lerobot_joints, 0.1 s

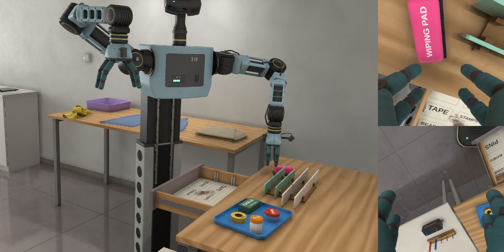R joints 15 125 -5 112 -54 89 105, 357 -404 1253, 0 0 -100, 0 100 0, 112, tips 19 -66 131, 19 66 131, -19 66 131, -19 -66 131. L joints 78 80 -117 117 -112 57 5, 338 344 886, 0 0 -100, 77 -64 0, 49, tips 19 33 131, 19 -32 131, -19 -32 131, -19 32 131. Torso joints 820. Base. Camera 1585 -885 1411, -83 52 -22, 52 85 5
{"right_j1.pos": 15.4, "right_j2.pos": 125.0, "right_j3.pos": -4.8, "right_j4.pos": 112.1, "right_j5.pos": -53.9, "right_j6.pos": 88.6, "right_j7.pos": 105.2, "right_grip.pos": 100, "right_thumb_x.pos": 18.6, "right_thumb_y.pos": -65.8, "right_thumb_z.pos": 131.2, "right_index_x.pos": 18.6, "right_index_y.pos": 65.7, "right_index_z.pos": 131.2, "right_middle_x.pos": -18.6, "right_middle_y.pos": 65.7, "right_middle_z.pos": 131.2, "right_ring_x.pos": -18.6, "right_ring_y.pos": -65.7, "right_ring_z.pos": 131.2, "left_j1.pos": 78.1, "left_j2.pos": 79.9, "left_j3.pos": -117.1, "left_j4.pos": 117.2, "left_j5.pos": -112.4, "left_j6.pos": 57.0, "left_j7.pos": 4.8, "left_grip.pos": 44, "left_thumb_x.pos": 18.6, "left_thumb_y.pos": 32.5, "left_thumb_z.pos": 131.1, "left_index_x.pos": 18.6, "left_index_y.pos": -32.3, "left_index_z.pos": 130.9, "left_middle_x.pos": -18.6, "left_middle_y.pos": -32.3, "left_middle_z.pos": 131.1, "left_ring_x.pos": -18.6, "left_ring_y.pos": 32.3, "left_ring_z.pos": 131.0, "t1.pos": 819.7, "forward.pos": 0.0, "left.pos": 0.0, "turn_left.pos": 0.0}

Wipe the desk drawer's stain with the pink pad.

{"right_j1.pos": 15.2, "right_j2.pos": 125.0, "right_j3.pos": -4.8, "right_j4.pos": 112.0, "right_j5.pos": -54.0, "right_j6.pos": 88.6, "right_j7.pos": 105.2, "right_grip.pos": 100, "right_thumb_x.pos": 18.6, "right_thumb_y.pos": -65.8, "right_thumb_z.pos": 131.2, "right_index_x.pos": 18.6, "right_index_y.pos": 65.7, "right_index_z.pos": 131.2, "right_middle_x.pos": -18.6, "right_middle_y.pos": 65.7, "right_middle_z.pos": 131.2, "right_ring_x.pos": -18.6, "right_ring_y.pos": -65.7, "right_ring_z.pos": 131.2, "left_j1.pos": 79.5, "left_j2.pos": 83.5, "left_j3.pos": -114.9, "left_j4.pos": 112.1, "left_j5.pos": -106.3, "left_j6.pos": 57.9, "left_j7.pos": -1.1, "left_grip.pos": 44, "left_thumb_x.pos": 18.6, "left_thumb_y.pos": 32.9, "left_thumb_z.pos": 131.1, "left_index_x.pos": 18.6, "left_index_y.pos": -33.5, "left_index_z.pos": 130.8, "left_middle_x.pos": -18.6, "left_middle_y.pos": -32.7, "left_middle_z.pos": 131.0, "left_ring_x.pos": -18.6, "left_ring_y.pos": 32.7, "left_ring_z.pos": 130.9, "t1.pos": 819.6, "forward.pos": -0.1, "left.pos": -0.1, "turn_left.pos": 0.0}
